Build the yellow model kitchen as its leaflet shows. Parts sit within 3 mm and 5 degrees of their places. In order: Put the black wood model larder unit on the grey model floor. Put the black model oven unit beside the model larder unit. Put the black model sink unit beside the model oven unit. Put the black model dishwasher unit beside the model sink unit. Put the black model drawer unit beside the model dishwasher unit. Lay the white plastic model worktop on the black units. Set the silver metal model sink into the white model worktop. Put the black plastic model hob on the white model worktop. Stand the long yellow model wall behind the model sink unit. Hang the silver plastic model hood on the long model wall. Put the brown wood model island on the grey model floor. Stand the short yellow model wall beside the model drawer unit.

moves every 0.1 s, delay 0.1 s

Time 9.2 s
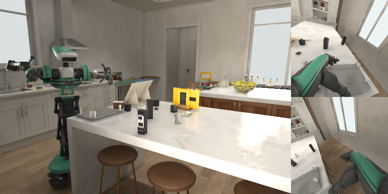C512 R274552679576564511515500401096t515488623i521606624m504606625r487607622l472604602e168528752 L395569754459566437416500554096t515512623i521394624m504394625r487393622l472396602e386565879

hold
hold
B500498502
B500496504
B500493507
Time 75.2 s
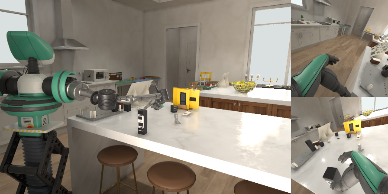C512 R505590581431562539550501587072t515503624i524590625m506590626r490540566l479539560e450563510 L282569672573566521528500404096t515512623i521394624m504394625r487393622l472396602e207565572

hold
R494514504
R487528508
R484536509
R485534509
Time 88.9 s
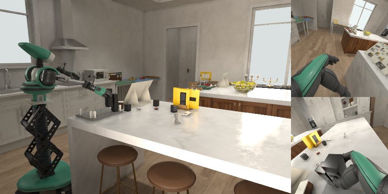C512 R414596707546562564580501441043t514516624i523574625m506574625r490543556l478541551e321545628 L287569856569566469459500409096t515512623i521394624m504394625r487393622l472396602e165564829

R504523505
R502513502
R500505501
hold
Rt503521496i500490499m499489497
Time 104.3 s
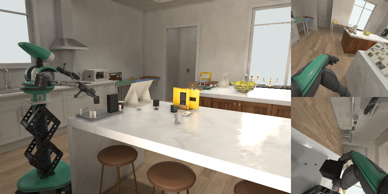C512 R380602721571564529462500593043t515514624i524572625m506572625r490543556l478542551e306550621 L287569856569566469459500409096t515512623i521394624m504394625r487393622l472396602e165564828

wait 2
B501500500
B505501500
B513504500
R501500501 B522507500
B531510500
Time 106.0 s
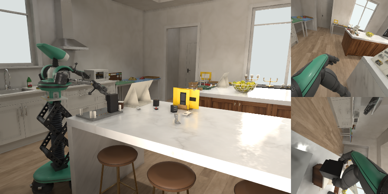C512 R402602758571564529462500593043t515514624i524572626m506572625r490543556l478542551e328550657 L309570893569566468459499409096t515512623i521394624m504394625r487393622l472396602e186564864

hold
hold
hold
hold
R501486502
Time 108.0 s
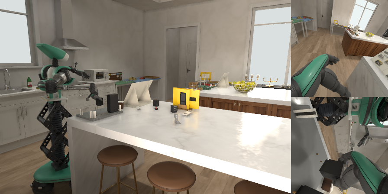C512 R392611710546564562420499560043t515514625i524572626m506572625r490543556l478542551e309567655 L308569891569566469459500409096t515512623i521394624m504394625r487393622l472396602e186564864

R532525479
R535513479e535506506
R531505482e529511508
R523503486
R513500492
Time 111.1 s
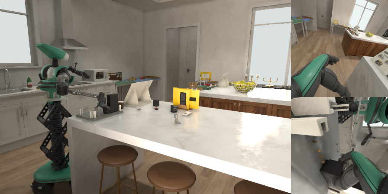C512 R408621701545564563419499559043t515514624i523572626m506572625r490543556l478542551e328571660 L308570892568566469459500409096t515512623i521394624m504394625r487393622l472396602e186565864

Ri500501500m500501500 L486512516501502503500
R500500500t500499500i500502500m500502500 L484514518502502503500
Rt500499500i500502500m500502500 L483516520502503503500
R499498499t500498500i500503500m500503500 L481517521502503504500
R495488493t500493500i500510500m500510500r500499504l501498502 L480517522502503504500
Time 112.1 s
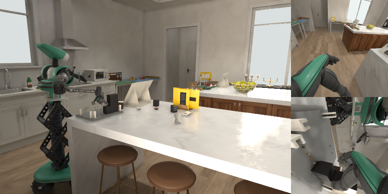C512 R404601697547568557423499564065t514506625i523586626m506586625r490541563l479539557e320567657 L289586913557575467450500414096t515512623i521394624m504394625r487393622l472396602e183573858

R499440509495509505500t501501500r500500502l500500502 L481518523503503504500
R500441511495510506500 L481518523503503504500
R499443513495511507500r500499501 L480517522502503504500
R499448517494513508500r500499501 L480517522502503504500
R499461521494514509500 L482516520502502504500
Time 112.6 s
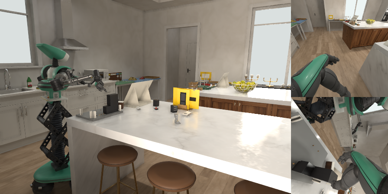C512 R403575701548577542435500576064t515507625i523586626m506586625r490541565l479539559e321559655 L280595923550580466445499416096t515512623i521394624m504394625r487393622l472396602e184573859

R499475524494515510500 L484515519503502503500
R499487526494516511500 L487512516502502503500
R499494526495516511500 L489510514502502503500
R500498526495516512500e510493502 L491508511e501492504
R500499527496516512500 L492508509501501501500e501496502
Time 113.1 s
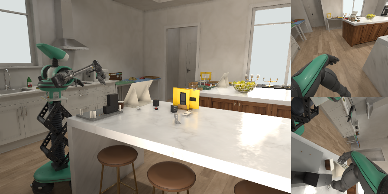C512 R402566712541589519458500591064t515507625i523586626m506586625r490540566l479539559e325553656 L272602932545583467442499419096t515512623i521394624m504394625r487393622l472396602e185571861

R500499527497516512500 L495505505e501497502
R500499526497515512500 Le500500500
R500499526498515512500
R500499524498515511500
R500500515499510507500
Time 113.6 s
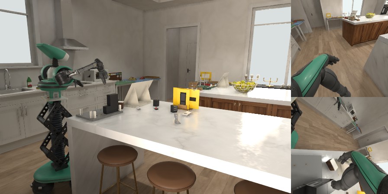C512 R401566726523597503487500599064t515507625i523586626m506586625r490540566l479539559e333549658 L270603933544584468441499419096t515512623i521394624m504394625r487393622l472396602e186571861

R500500506
hold
hold
hold
hold
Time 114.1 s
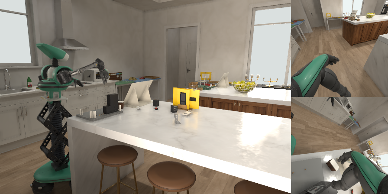C512 R401566728521598502491500600064t515507625i523586626m506586625r490540566l479539559e333548659 L270603933544584468441499419096t515512623i521394624m504394625r487393622l472396602e186571861

R500500510500506505500
R500500520500512510500
R501500526500516513500
R501500526501516513500 L500500501
R501500525502516512500
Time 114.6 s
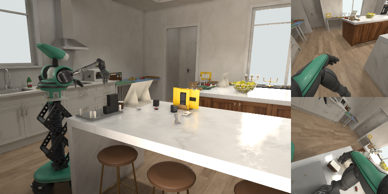C512 R401567735507600499507500600064t515507625i523586626m506586625r490540566l479539559e340547661 L270603933544584468441499419096t515512623i521394624m504394625r487393622l472396602e186571861

R500500524502516512500
R500499523503516512500
R501500523504516512500
R501500523505515512500
R500500524505515511500
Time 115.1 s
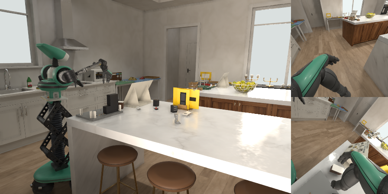C512 R400567749484599506537500593064t515507625i523586626m506586625r490540566l479539559e346546665 L270603933544584468441499419096t515512623i521394624m504394625r487393622l472396602e186571861

R500501523506516511500
R500501523506516511500
R500501522507516510500
R499500522507516510500
R499501522508516509500
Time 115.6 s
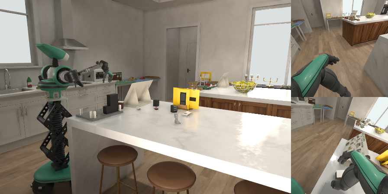C512 R399567760471593521559501581064t515507625i523586626m506586625r490540566l479539559e349546667 L270603934544584468441499419096t515512623i521394624m504394625r487393622l472396602e186571861

R500501522509516509500
R499501522509516508500
R499501521510516508500
R498501521510515507500
R498502521510515507500
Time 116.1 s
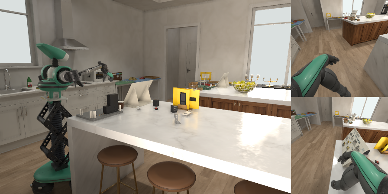C512 R398567772466583543579501561064t515507625i523586626m506586625r490540566l479539559e349546667 L270603934544584468441499419096t515512623i521394624m504394625r487393622l472396602e186571861

R498502522511516507500
R498501523511516506500
R498501522510515505500
R497501521509513504500
R497501520508510503500
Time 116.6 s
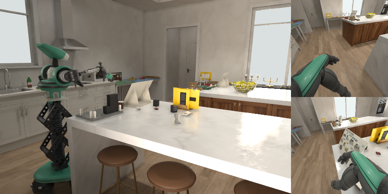C512 R397568785473570567593501536064t515507625i523586626m506586625r490540566l479539559e350545668 L270603934544584468441499419096t515512623i521394624m504394625r487393622l472396602e186571861

R498501518506507502500
R499500512504504501500
hold
hold
hold
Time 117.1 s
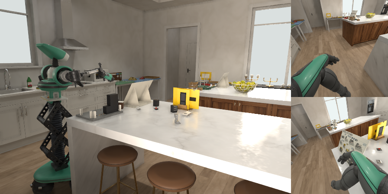C512 R397568791477565573595501530064t515507625i523586626m506586625r490540566l479539559e352546669 L270603934544584468441499419096t515512623i521394624m504394625r487393622l472396602e186571861

hold
hold
R501500499
hold
R500501499500501500500
hold
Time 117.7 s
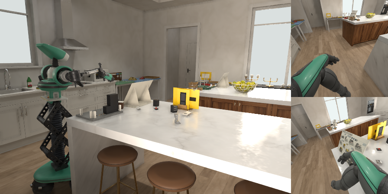C512 R397568790477565573595501530064t515507625i523586626m506586625r490540566l479539559e352546669 L270603934544584468441499419096t515512623i521394624m504394625r487393622l472396602e186571861

R500500500
hold
B503505495
B509514485
B517525474
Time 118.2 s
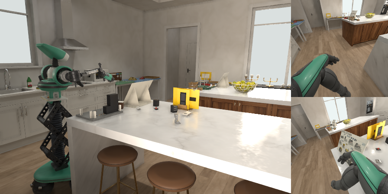C512 R397568789479564573596501527064t515507625i523586626m506586625r490540566l479539559e350546670 L273602935543584467440500420096t515512623i521394624m504394625r487393622l472396602e187571865

B524535464
B530544456
B535550449
B538553445
B540555442
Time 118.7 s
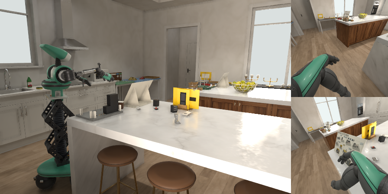C512 R397568797491565576599501512064t515507625i523586626m506586625r490540566l479539559e332546685 L297603960538584460428500430096t515512623i521394624m504394625r487393622l472396602e201571903

B540555442
B539553443
B535549448
B531544454
L500498497501500500500 B525536463
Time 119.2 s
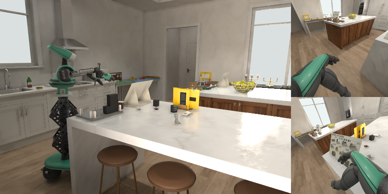C512 R399568804505565576600501493064t515507625i523586626m506586625r490540566l479539559e314546706 L332604983529584454416499445096t515512623i521394624m504394625r487393622l472396602e227571945

B519527472
B511516483
B505508492
B505507490
L498497497 B512516479
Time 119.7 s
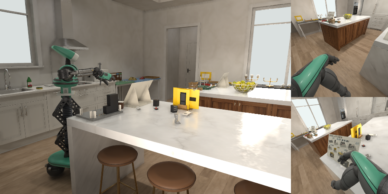C512 R400568805510565576599501486064t515507625i523586626m506586625r490540566l479539559e309546714 L344603988526584453413500451096t515512623i521394624m504394625r487393622l472396602e237571958

B521527465
B529538453
B536545443
B541550436
B543551432
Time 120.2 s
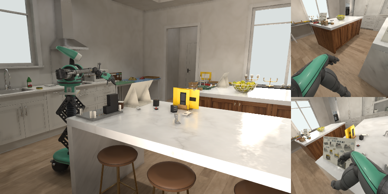C512 R403568807524565572595501467064t515507625i523586626m506586625r490540566l479539559e297546731 L384604997517584448405500469096t515512623i521394624m504394625r487393622l472396602e268571984

B543551432
B541549434
B538546439
B532540447
B525532459
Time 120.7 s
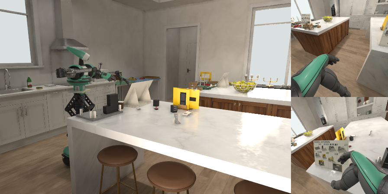C512 R406568806538565566586501449064t515507625i523586626m506586625r490540566l479539559e286546756 L426604996506584446401499488096t515512623i521394624m504394625r487393622l472396602e315571999

B517522472
B509512485
B504507491
B504513486
L498498499500500500500 B509525472
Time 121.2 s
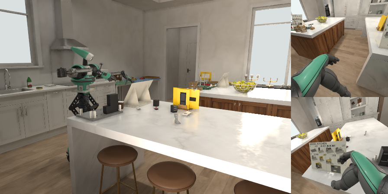C512 R406568804543564563583501444064t515507625i523586626m506586625r490540566l479539559e284546765 L438603993503584446400500495096t515512623i521394624m504394625r487393622l472396602e329571999

B514539459
B518549448
B522557440
B525561434
B525563432
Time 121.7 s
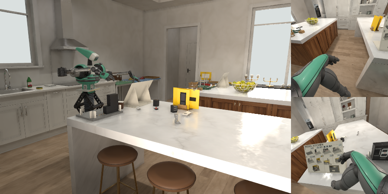C512 R403568811554565554571500429064t515507625i523586626m506586625r490540566l479539559e275546793 L469603990492584446401499513096t515512623i521394624m504394625r487393622l472396602e366571999

B524562432
L500500499 B523559435
B521553442
B517545451
B513534463
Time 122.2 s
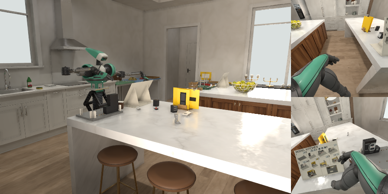C512 R401568818564565541554501416064t515507625i523586626m506586625r490540566l479539559e272546827 L504604979480584449406499535096t515512623i521394624m504394625r487393622l472396602e411571999

B508522475
B504510489
B500507493
B499511489
B498521478
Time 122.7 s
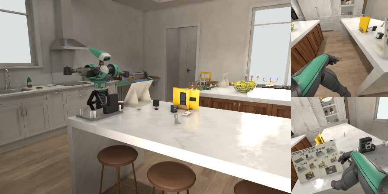C512 R398568818566564538549501413064t515507625i523586626m506586625r490540566l479539559e271546837 L511603972478584451408499540096t515512623i521394624m504394625r487393622l472396602e423571999

B499530469
B499538461
B499544454
B498549449
B499552445
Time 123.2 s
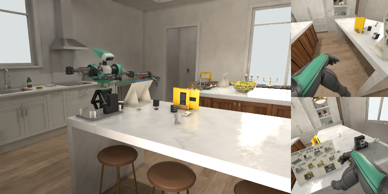C512 R393568828571565528536501407064t515507625i523586626m506586625r490540566l479539559e269546864 L526603965471584454415499552096t515512623i521394624m504394625r487393622l472396602e448571999

B499553444
B499553444
B499552445
B499550448
B499545452
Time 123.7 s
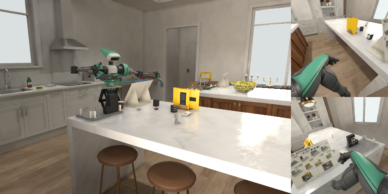C512 R386568844575565512516501401064t515507625i523586626m506586625r490540566l479539559e271546902 L545604950462584461428499569096t515512623i521394624m504394625r487393622l472396602e482571999

B498539459
B499532466
B499524475
B499514485
B499506493
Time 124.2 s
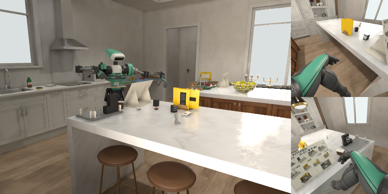C512 R385568852576565505506501400064t515507625i523586626m506586625r490540566l479539559e276546923 L553604942458584465435499576096t515512623i521394624m504394625r487393622l472396602e501571999

B498505493
B496511485
B493520474
B491528464
B489534455
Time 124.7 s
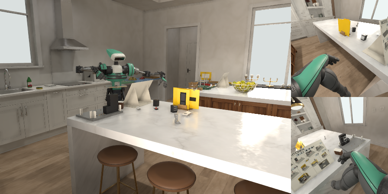C512 R379568858576565499498501400064t515507625i523586626m506586625r490540566l479539559e277546936 L554603935456584469441499581096t515512623i521394624m504394625r487393622l472396602e510571999

B488539448
B487543443
B486545440
B486546438
B486546439
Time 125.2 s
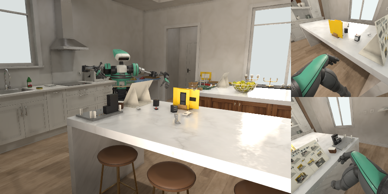C512 R370568879574565483477501403064t515507625i523586626m506586625r490540566l479539559e287546975 L558603918450584478459499591096t515512623i521394624m504394625r487393622l472396602e535571999

B487544441
B487540446
B489535453
B491529462
B493522471
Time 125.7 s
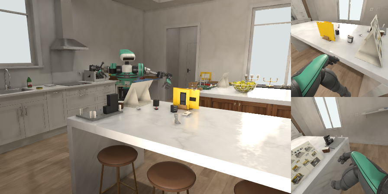C512 R368568897570565471461500408064t515507625i523586626m506586625r490540566l479539559e302546999 L559603904447584487475499597096t515512623i521394624m504394625r487393622l472396602e556571999

B495514481
B498506490
B501506491
B503513480
B506524464
